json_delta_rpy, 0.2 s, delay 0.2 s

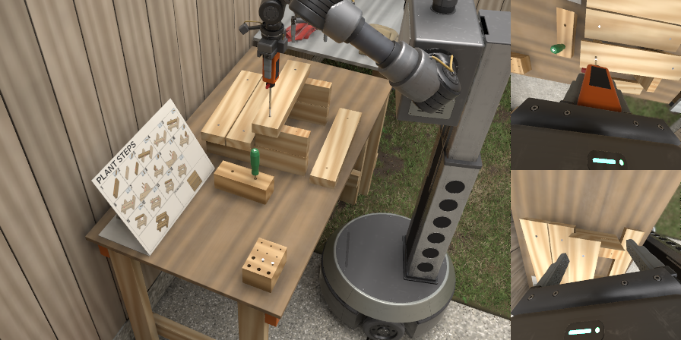R 430 -289 313, 0 0 -100, -97 -22 0, 106. L 516 63 398, 0 0 -100, -25 -97 0, 42. Base. Camera 321 1453 1338, 12 -70 -70, -98 -17 0

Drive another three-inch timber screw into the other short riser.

{"left": {"grip": 0.23}}
